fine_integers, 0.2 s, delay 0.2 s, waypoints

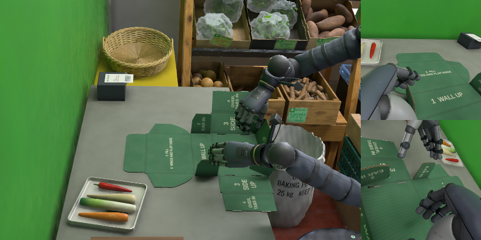R 510 -26 110, 2 0 -100, 80 61 1, 40, tips 15 19 124, 21 74 125, 4 74 125, -12 75 121, -27 77 109. L 609 118 113, -2 -76 -65, -99 10 -9, 96, tips 15 13 123, 21 -106 124, 4 -106 125, -12 -106 121, -28 -104 102. Base. Camera 895 1300 954, -9 -85 -52, -100 7 5
51005,-2602,10975,13894,28007,66,4009,1519,1930,12424,2098,7444,12526,412,7435,12517,-1232,7470,12149,-2730,7716,10940,60862,11819,11270,15974,-18387,8281,9600,1482,1270,12283,2127,-10564,12396,389,-10584,12550,-1225,-10635,12141,-2800,-10428,10226,0,0,0

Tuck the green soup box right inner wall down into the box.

44176,-1980,9650,19453,22958,1917,3985,1508,1936,12497,2100,7402,12521,416,7382,12537,-1235,7518,12146,-2723,7702,10940,67113,12081,9160,14202,-14845,10149,9600,1464,1270,12298,2128,-10553,12464,393,-10602,12547,-1218,-10557,12197,-2776,-10424,10194,-2,0,-2
